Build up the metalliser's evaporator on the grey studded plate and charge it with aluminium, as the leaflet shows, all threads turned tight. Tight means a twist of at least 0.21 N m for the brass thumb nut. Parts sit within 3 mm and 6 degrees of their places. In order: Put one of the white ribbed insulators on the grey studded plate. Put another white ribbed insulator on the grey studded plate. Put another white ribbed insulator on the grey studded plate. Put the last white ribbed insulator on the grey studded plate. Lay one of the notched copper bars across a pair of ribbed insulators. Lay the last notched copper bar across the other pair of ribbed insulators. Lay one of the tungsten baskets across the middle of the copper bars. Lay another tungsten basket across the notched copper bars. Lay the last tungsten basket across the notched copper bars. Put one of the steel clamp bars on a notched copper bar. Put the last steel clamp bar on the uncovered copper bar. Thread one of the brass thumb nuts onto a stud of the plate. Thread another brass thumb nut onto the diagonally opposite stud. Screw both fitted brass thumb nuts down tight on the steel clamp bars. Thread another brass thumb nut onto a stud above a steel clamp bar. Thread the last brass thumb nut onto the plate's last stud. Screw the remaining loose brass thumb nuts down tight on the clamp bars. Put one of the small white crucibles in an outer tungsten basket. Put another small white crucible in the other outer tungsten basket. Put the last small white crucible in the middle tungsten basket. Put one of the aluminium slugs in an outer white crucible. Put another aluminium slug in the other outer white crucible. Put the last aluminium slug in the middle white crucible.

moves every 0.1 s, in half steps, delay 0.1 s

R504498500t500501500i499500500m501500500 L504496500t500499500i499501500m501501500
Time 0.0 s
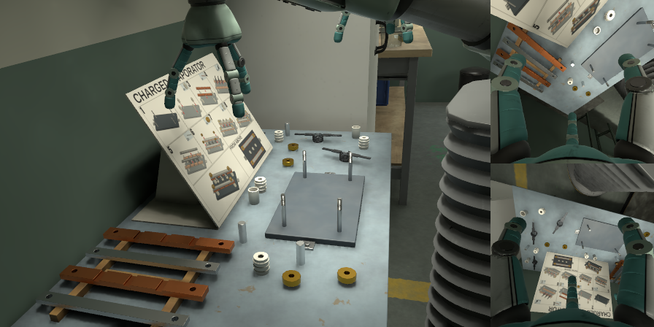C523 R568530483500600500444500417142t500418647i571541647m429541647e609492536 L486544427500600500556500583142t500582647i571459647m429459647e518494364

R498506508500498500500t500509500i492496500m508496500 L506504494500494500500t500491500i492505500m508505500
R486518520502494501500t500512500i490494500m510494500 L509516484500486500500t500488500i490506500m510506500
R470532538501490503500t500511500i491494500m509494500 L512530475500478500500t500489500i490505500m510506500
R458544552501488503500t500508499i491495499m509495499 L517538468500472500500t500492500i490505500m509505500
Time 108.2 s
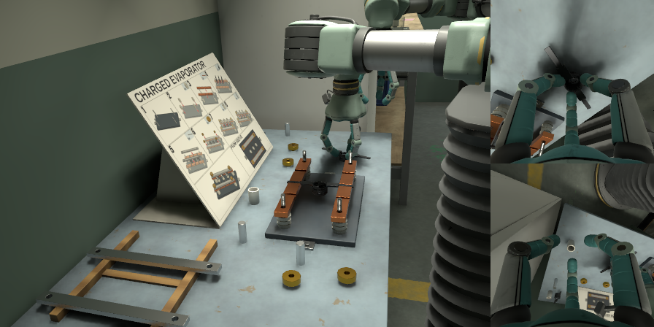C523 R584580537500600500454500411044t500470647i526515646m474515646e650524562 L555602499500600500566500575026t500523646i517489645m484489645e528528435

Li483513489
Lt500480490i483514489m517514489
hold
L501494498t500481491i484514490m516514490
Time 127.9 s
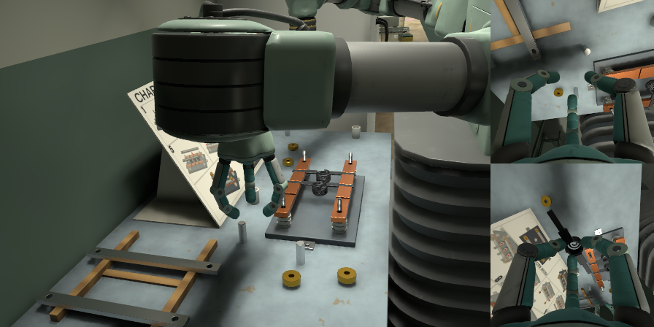C523 R531566498500600501538501408026t500481645i521512646m483510645e584515543 L497584405500600500500500600044t500530647i526484646m474485647e494516335

R497496419501454498500t501503498
R497496419501456498500t501504498
R497498419500456500500t501507497i478489488m514498494
R499498418498454499500t501509496i475488486m517497492
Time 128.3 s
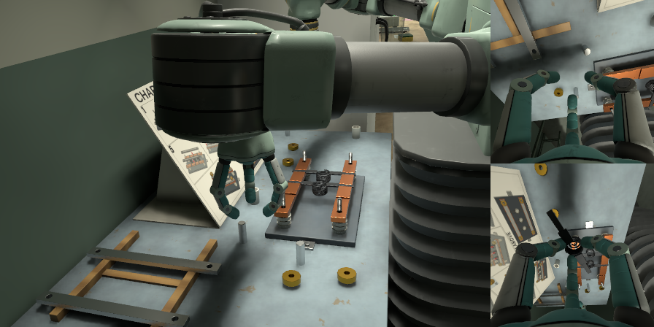C523 R530566484500600502563501422026t500481645i521512646m483510645e573513538 L496584405500600500500500600044t500530647i526484646m474485647e494516335

R498498420498454499500t501509496
R498496420501454498500t501508497i478490489
R498496420501454498500t501508497
R498496420501454498500t501508497
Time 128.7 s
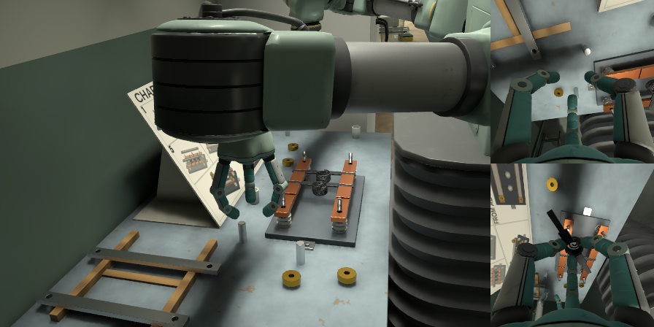C523 R529566470500600502582501443026t500482645i520512646m483510645e562512531 L496584405500600500500500600044t500530647i526484646m474485647e494516335

R498498420500456500500t501507497i479490489m517498493
R498498420500456500500
R498498420500456500500t501506498i480490490m515499494
R497496422499454497500t501505498i480491490
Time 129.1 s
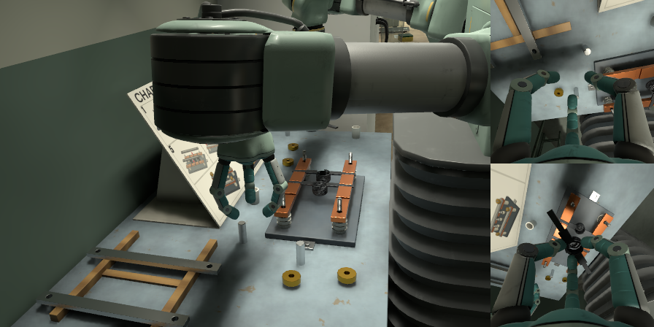C523 R528566456500600503595501468026t500482645i521512646m483510645e551510521 L496584404500600500500500600044t500530647i526484646m474485647e494516335

R497496422499454497500
R497498422498454499500t501505498i481491491m514500495
R499508423500454500500t501505498i481492491m513500495
R499520427500456500500t501505498
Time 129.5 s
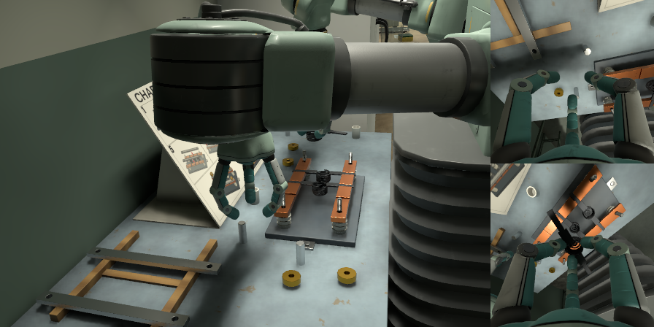C523 R528566442501600503600499496026t500481645i521512646m483510645e541508509 L496584404500600500500500600044t500530647i526484646m474485647e494516335

R499546439500464500500t501504498i482492491
R499570455500474500500t501504498
R503590476
R503592490
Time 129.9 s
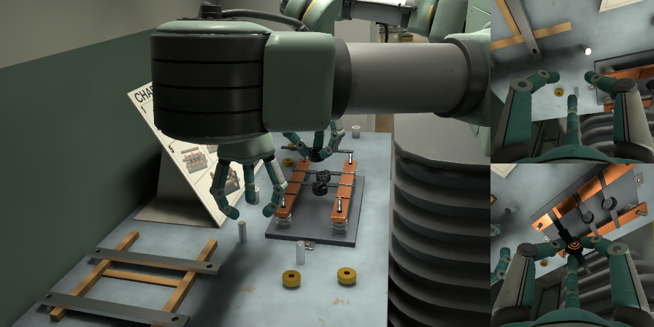C523 R527574431501600504598499519026t500481645i521512646m483510645e534511498 L496584404500600500500500600044t500530647i526484646m474485647e494516335

R503580499t501505498i481492491m514499495
R504562500t501505498
R504542500t501505498i480491490m514499494
R504526500500500500500t501505498
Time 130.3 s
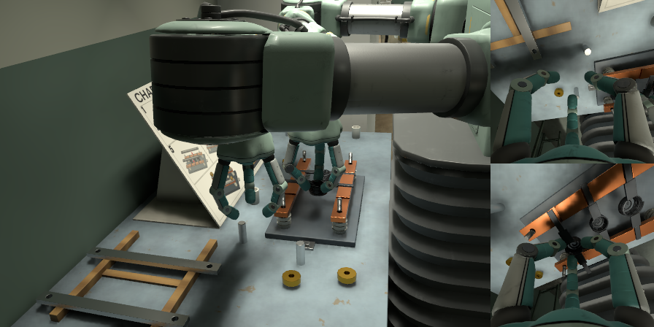C523 R527589429501600504598499521026t500481645i521512646m483510645e532521496 L496584404500600500500500600044t500530647i526484646m474485647e494516335

R502512501t501505498i481491490
Rt501505498
Rt501505498
Rt501505498
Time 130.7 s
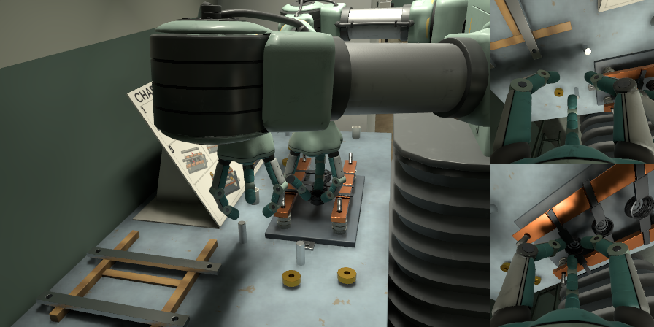C523 R527593429501600504598498521026t500481645i521512646m483510645e532524496 L496584404500600500500500600044t500530647i526484646m474485647e494516334

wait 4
R502498504
hold
hold
R502498501
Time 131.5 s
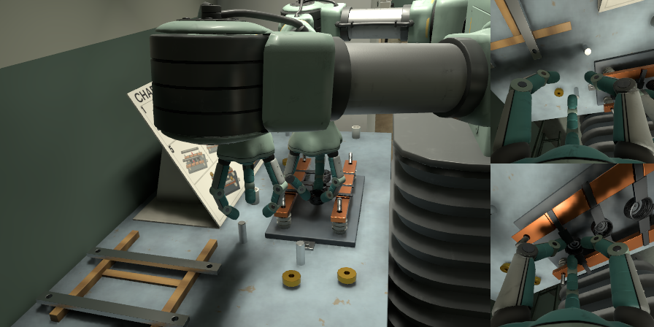C523 R527593430501600504598498521026t500481645i521512646m483510645e532524497 L496584404500600500500500600044t500530647i526484646m474485647e494516334

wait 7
R503496499500496500500
R501498498500494500500
R499498497498492499500t501505498i480492490
R499498497498494499500
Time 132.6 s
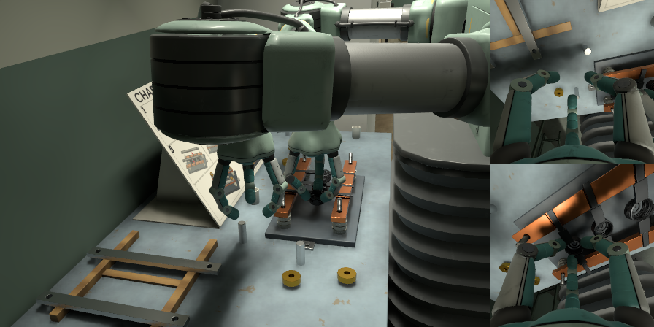C523 R527593430501600504597498523026t500481645i521512646m483510645e532524496 L496584404500600500500500600044t500530647i526484646m474485647e494516334

R500498500
R502502501500498500500t501505498
R502504501t501505498
R503506499t501505498
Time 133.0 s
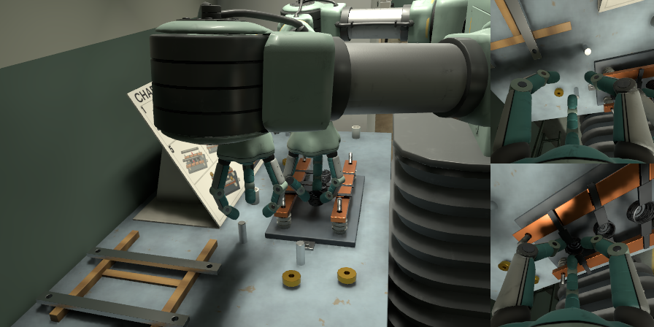C523 R526593429501600503597498525026t500481645i520512646m483510645e532524496 L496584404500600500500500600044t500530647i526484646m474485647e494516334

R503504502t501505498
R504502505t501505498
R503498506t501505498
Rt501505498i479491490
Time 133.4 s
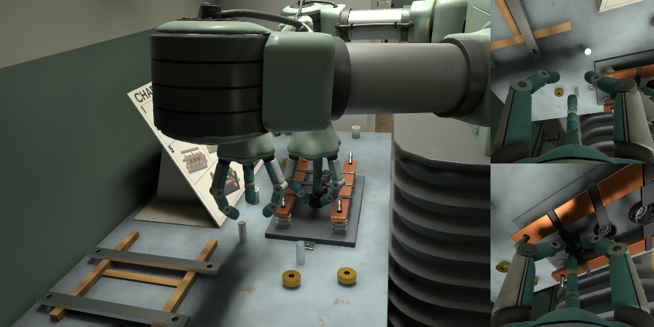C523 R526594430501600503597498526026t500481645i520512646m483510645e532525497 L496584404500600500500500600044t500530647i526484646m474485647e494516334

R499498502t501505498i479491489m515499494
R498498499t501506498
R499498495t501505498
R502498492
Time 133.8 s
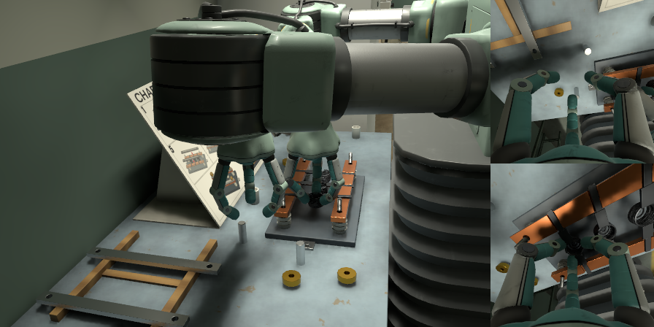C523 R526594430502600503597498526026t500481645i520512646m483510645e532525497 L496584404500600500500500600044t500530647i526484646m474485647e494516334

hold
R505498496
R507498500t501505498i480491490m514500495
R508498502t501505498
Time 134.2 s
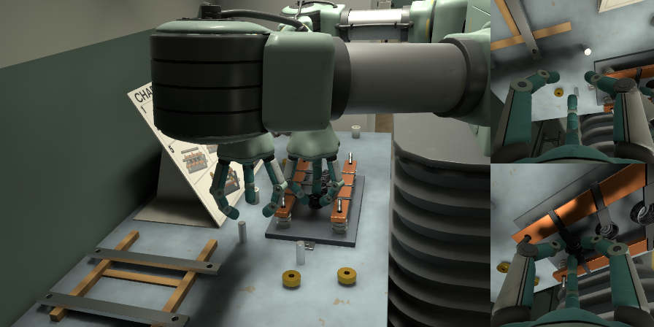C523 R526594429501600503597498526026t500481645i520512646m483510645e532525496 L496584404500600500500500600044t500530647i526484646m474485647e494516335

R507498504t501505498
R504500505t501505498
Rt501504498m514500495
R502500501t501504498i481492490
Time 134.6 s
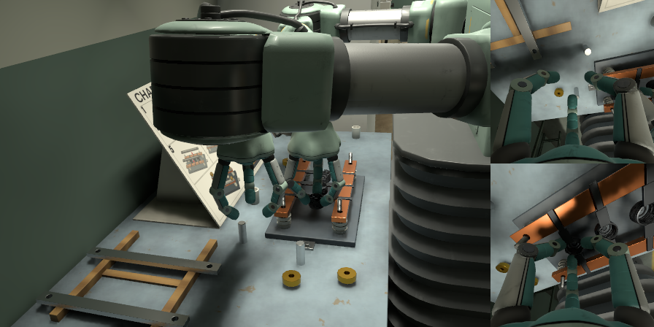C523 R526595429501600503597498526026t500481645i520512646m482510645e532525496 L496584404500600500500500600044t500530647i526484646m474485647e494516334

Rt501504498
hold
Rt501506498i479491489m515499494
Rt501506497i478490488m516498493
Rt501507497m517498493
Rt501506497m517499493
Rt501506497
Rt501505498i483492492m512497495
Rt500502500i494497498m505500499
R502496501t500499500i501500500m499500500
R502494501t500498500i502501500m498501500
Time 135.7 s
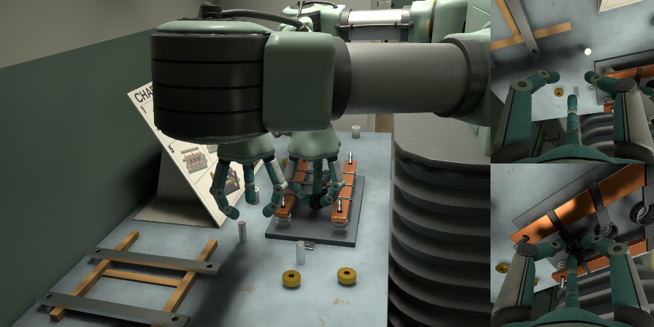C523 R526595429501600503597498526027t500481645i521513646m482510646e532525496 L496584404500600500500500600044t500530647i526484646m474485647e494516334

R502490501t500497500i502502500m497502500
R502480501t500496500i503502500m497503500
R504470500t500492501i505503500m494504500
R504458500t500492501i503501500m495503501
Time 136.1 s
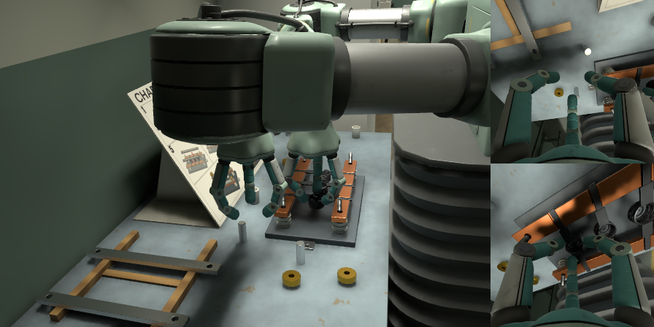C523 R526592429501600503597498526037t500476645i525515646m478513646e532523496 L496584404500600500500500600044t500530647i526484646m474485647e494516335

R504452500
R502454501m498501501
R502462501
R502476501
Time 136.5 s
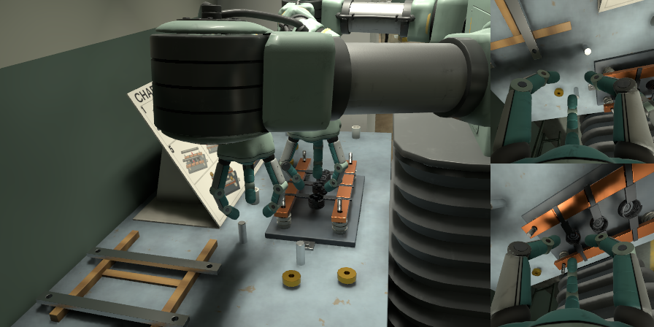C523 R526585429501600503597498526044t500470646i527515646m474515647e532519497 L496584404500600500500500600044t500530647i526484646m474485647e494516335

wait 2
Rt500499501
hold
B499500500
B491496499
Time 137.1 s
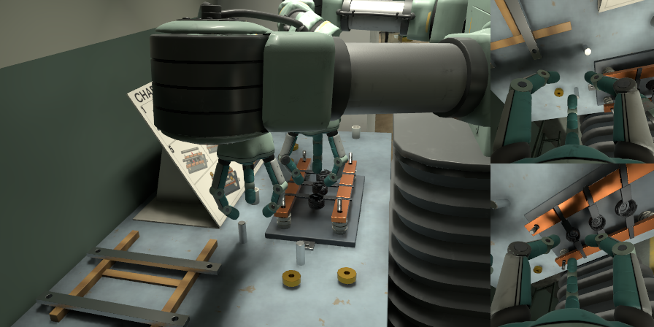C523 R526583429501600503597498526045t500470647i527515646m474515647e533517497 L496584404500600500500500600044t500530647i526484646m474485647e494516335

B479491498
B470487497
B471487497
B481492498
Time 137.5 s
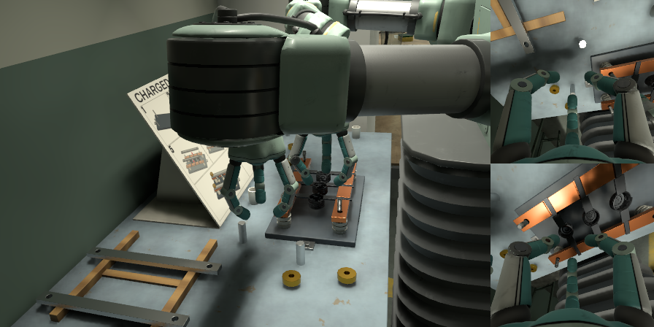C523 R533584430502600503597497525045t500469647i527515646m474515647e541517498 L503584405501600500500500600044t500530647i526484646m474485647e501516336

R496500500500500500500
hold
hold
hold
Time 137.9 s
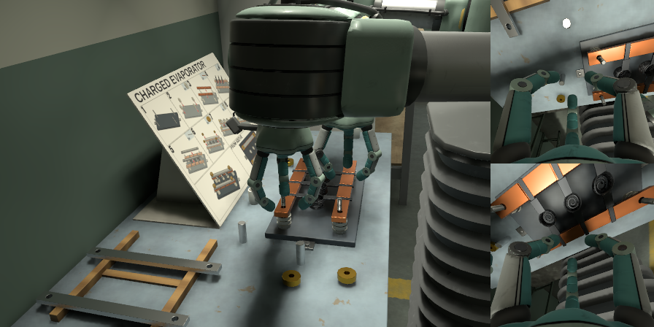C523 R539584431501600503597498525045t500469647i527515646m474515647e546517499 L509584407500600500500500600044t500530647i526484646m474485647e506516337

R513494501
hold
hold
hold
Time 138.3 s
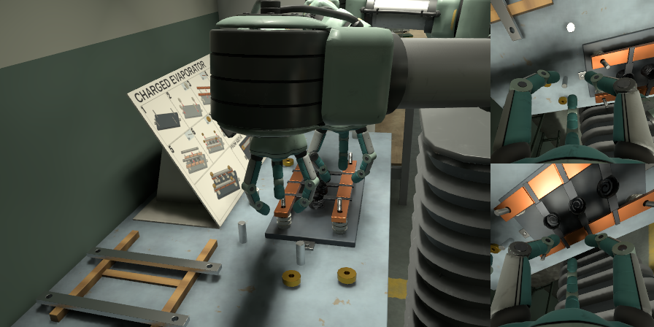C523 R539583431501600503597498525045t500469647i527515646m474515647e546517498 L509583406500600500500500600044t500530647i526484646m474485647e506516337

hold
hold
hold
R500482519500506500500t500503500m502499500 L481496489500504500500t500502500i501500500m498499500
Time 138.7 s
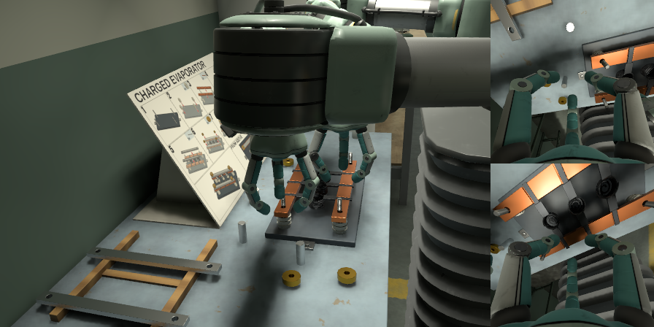C523 R539584431501600503597498525045t500469647i527515646m474515647e546517499 L509584407500600500500500600044t500530647i526484646m474485647e506516337

R493470540499514502500t500503499i498499500m503498499 L454496475500506500500t500503500i502499500m497498500
R481470572499528502500t500508497i492495497m510494496 L420496458500510500500
R474484596499538502500t500502499i499499500m502499499 L400498448500512500500
R469494612499544502500t500499501i500500501m498501501 L387498443499514502500
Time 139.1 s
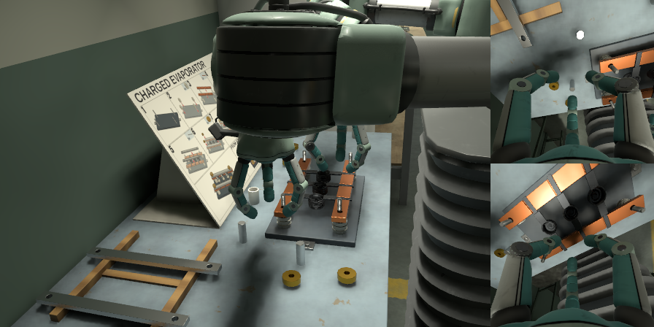C523 R537580437501600503598499518038t500473646i524514646m478513646e549515504 L502584403501600500504500600049t500533647i528484646m472484647e507516333

R468498618499546502500 L387498440499516502500
R469498619499546502500t500498501 L387496440499516502500
R470498617499546502500 L388496438501516503500
R469496616499546502500 L387496440501516503500
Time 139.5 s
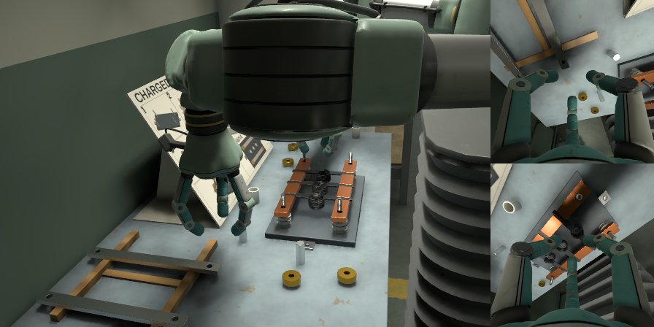C523 R531580457501600501600499490040t500472647i525514647m476514646e561516520 L481584392501600500513500599050t500533647i528484646m471483647e509515328

R467496615501546503500 L387498440501516503500
R468498613501544503500 L387496440500516500500
R470498610499542502500 L388500441499514502500
R474498599499538502500 L395506445499514502500
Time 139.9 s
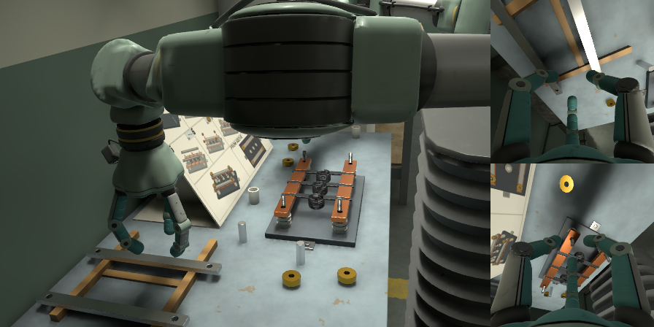C523 R525579478500600501593500463040t500472647i525514647m476514647e572517530 L461584382501600500522499598050t500533647i528484646m471483647e508515329

R478498585500534500500 L409516453499512502500
R486498564500524500500 L437532465499510502500
R489496547500516500500 L462542478
R495496525 L486542489
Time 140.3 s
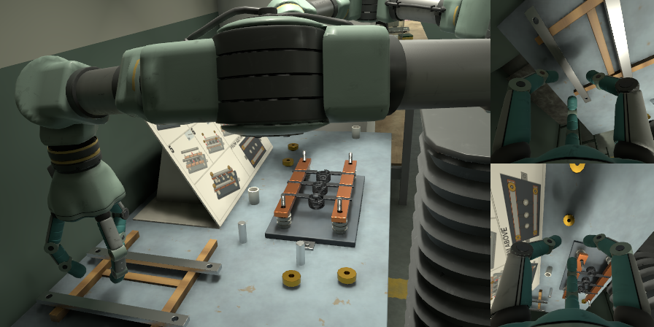C523 R521580494500600500583500444040t500472647i525514647m476514647e578517535 L444586373501600500529500596050t500533647i528484646m471483647e505518339

R498496511502504501500 L496530495
L503516499
hold
L504500500
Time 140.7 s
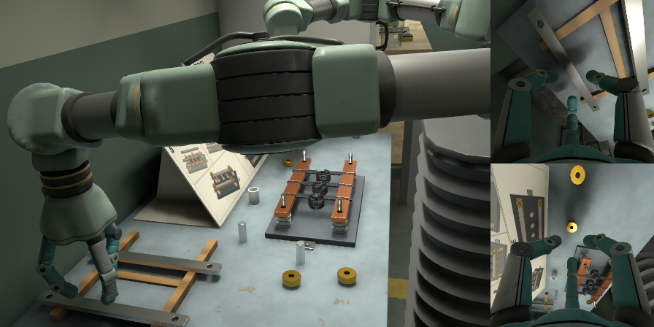C523 R520579497500600500581500441040t500472647i525514647m476514647e579517536 L441593372500600500530500595050t500533647i528484646m471483647e505523341

hold
hold
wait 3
L505496499
R502498497 L507496500
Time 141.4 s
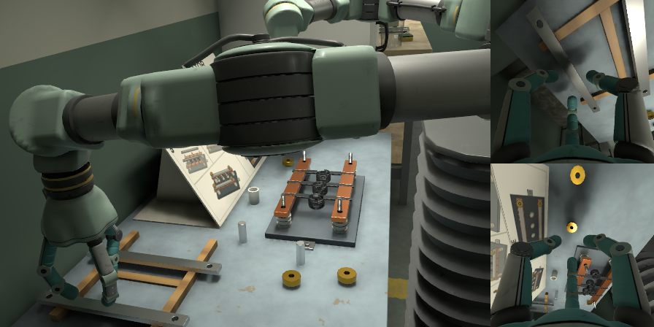C523 R520579497500600500581500441040t500472647i525514647m476514647e579517536 L441593372500600500530500595050t500533647i528484646m471483647e505523341

hold
hold
hold
L501510498
L498524496
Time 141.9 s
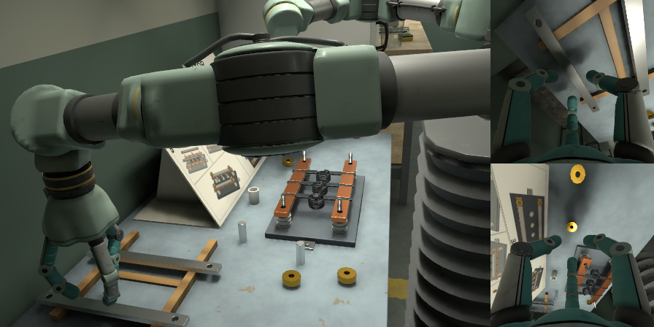C523 R520580497500600500581500441040t500472647i525514647m476514647e579517535 L442593372500600500530500595050t500533647i528484646m471483647e505523340

L498536496500498500500
L499536497
L503530499
L504522500
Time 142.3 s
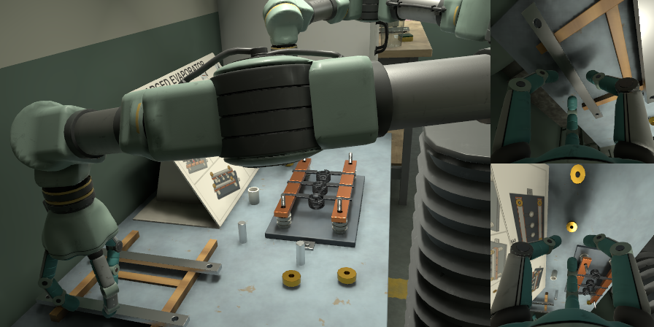C523 R520580497500600500581500441040t500472647i525514647m476514647e579517536 L441599371500600500530500596050t500533647i528484646m471483647e504526342

L504510500
hold
hold
hold
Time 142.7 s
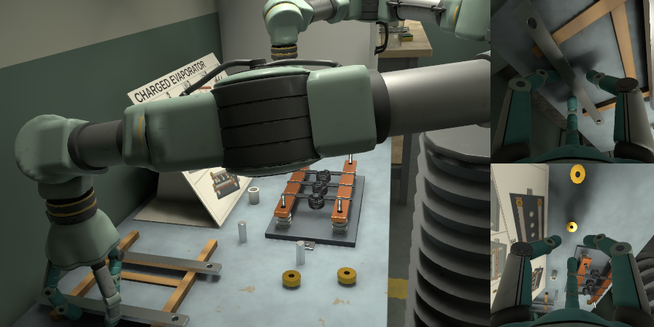C523 R520580497500600500581500441040t500472647i525514647m476514647e579517535 L441602371500600500529500596050t500533647i528484646m471483647e504528343

Lt500489502i493504501m508504500
hold
Lt500487501i494504500
Lt500488498
Li497502499m503503499
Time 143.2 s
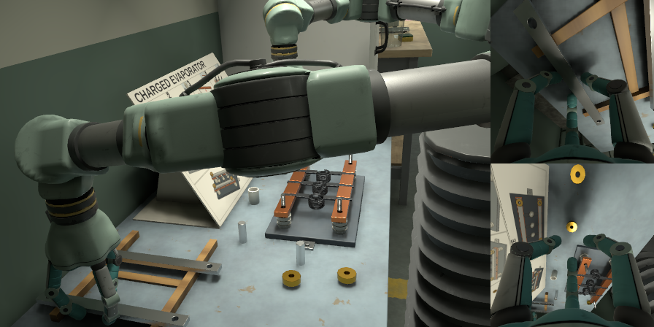C523 R520580497500600500581500441040t500472647i525514647m476514647e579517536 L440602371500600500529500596034t500523649i523487647m477486647e504529343

Lt500489497i496503499m503504499
Lt500485495i496504498m504506499
Lt500481492i495506497m504507498
Lt500479491i495508497m504509498
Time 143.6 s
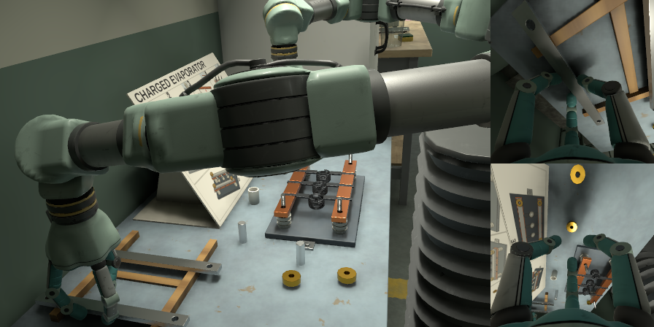C523 R520580497500600500581500441040t500472647i525514647m476514647e579517536 L441602372500600500530500596030t500517648i521485647m478486647e504529343

Lt500478488i496511496m504511496
Lt500478487i496514496m504513495
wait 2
L505470499
L505440499
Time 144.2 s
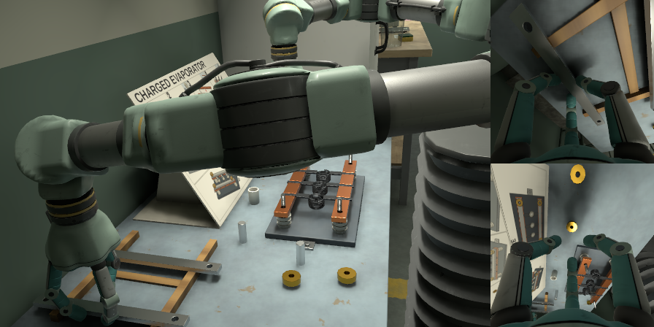C523 R520580497500600500581500441040t500472647i525514647m476514647e579517536 L441602371500600500529500596029t500515647i521484647m478485646e504528343

L509406501502494501500
R504496500 L519390507500486500500
L545400522500472500500
L571422537501464498500
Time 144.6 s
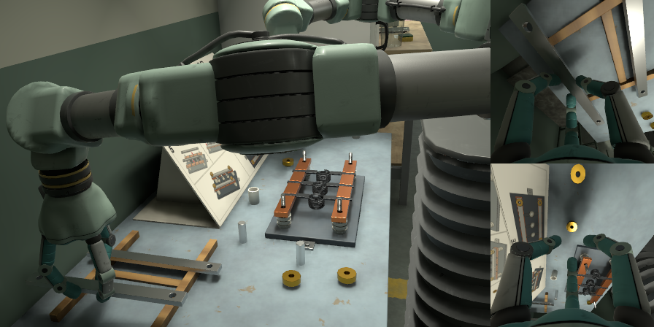C523 R520580497500600500581500441040t500472647i525514647m476514647e579517536 L441590372500600500526500596029t500515647i521484647m478485646e505521340

L593456550501458498500
L603478554501456498500
L606492556499454497500
L607496559499454497500
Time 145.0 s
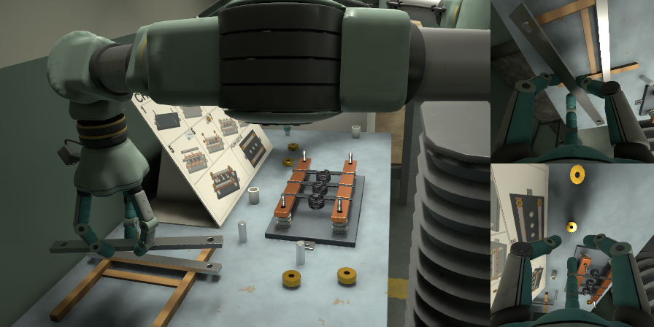C523 R520579497500600500581500441040t500472647i525514647m476514647e579517536 L455580379500600500503500600029t500514647i521484647m478485646e508513331

L607496559501456498500
L607496559501456498500
L606496556501456498500
L607496559499454497500
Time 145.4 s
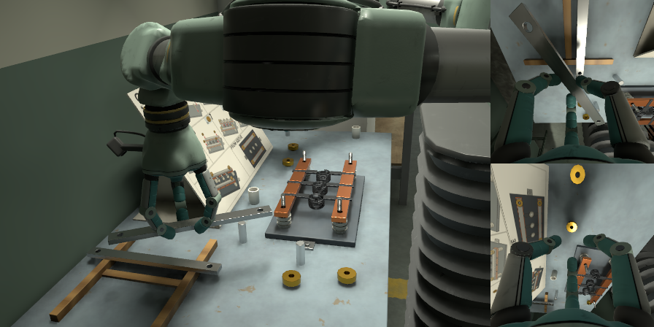C523 R520579497500600500581500441040t500472647i525514647m476514647e579517536 L474580390500600500476500597029t500514647i521484647m478485646e509513328

L607496559499456497500
L607496559499456497500
L605496557501456498500
L605496557501454498500
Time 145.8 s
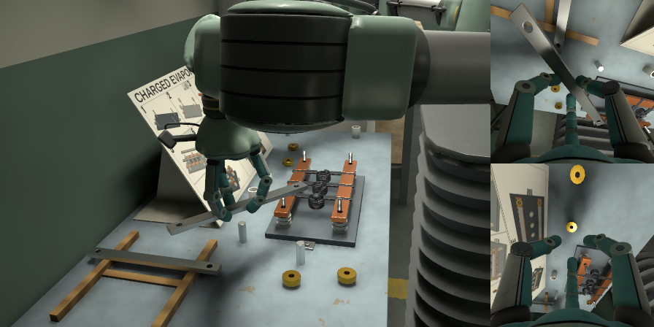C523 R520579497500600500581500441040t500472647i525514647m476514647e579517536 L492580400501600500451500587029t500514647i521484647m478485646e508514331

L606496556501454498500
L606496556501454498500
L605496557501456498500e487530574
L605498557499456497500e488530579
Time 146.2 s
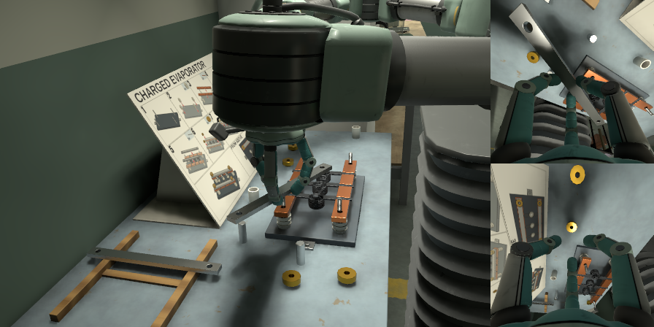C523 R520579497500600500581500441040t500472647i525514647m476514647e579517536 L511580411501600501429500570029t500514647i521484647m478485646e505517340

L605496557499456497500e491528585
L605496555499456497500e496528593
L598496551501458498500e499528588
L588498547501462498500
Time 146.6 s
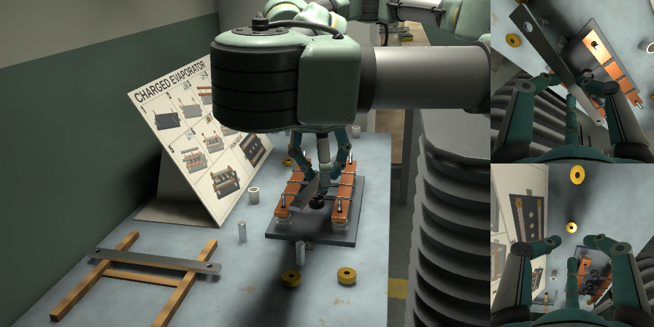C523 R520580497500600500581500441040t500472647i525514647m476514647e579518535 L529580421502600500413501549029t500514647i521484647m478485646e504522355

L573506538501472498500
L557512529501482498500
L535514516
L518514506
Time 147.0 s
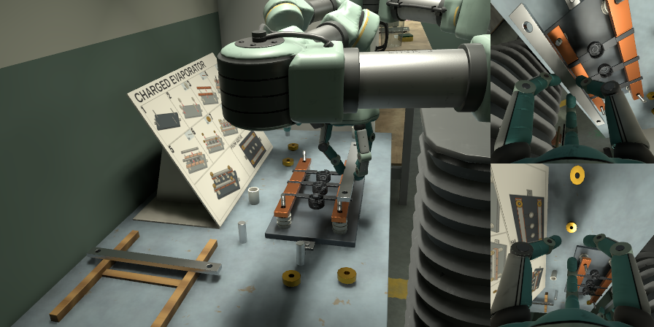C523 R520580497500600500581500441040t500472647i525514647m476514647e579517536 L543581429502600501405502531029t500514647i521484647m478485646e505526369

L505508499
hold
hold
hold
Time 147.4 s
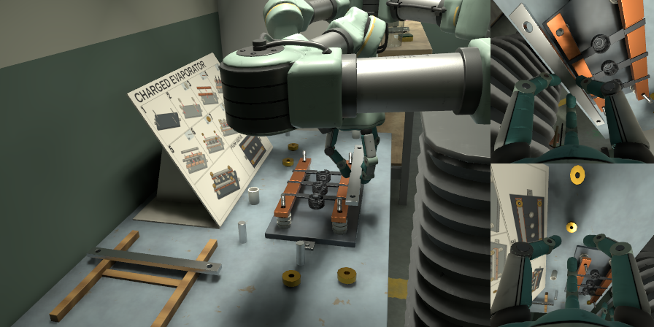C523 R520580497500600500581500441040t500472647i525514647m476514647e579517535 L545583430502600501405502530029t500514647i521484647m478485646e505528371

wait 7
L499498497
hold
hold
L500496496
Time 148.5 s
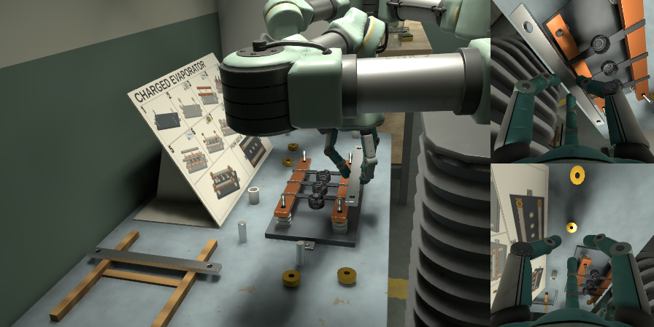C523 R520580497500600500581500441040t500472647i525514647m476514647e579517536 L545584430502600501405502530029t500514647i521484647m478485646e505528371

hold
hold
L501496498
L501496503
L499498506
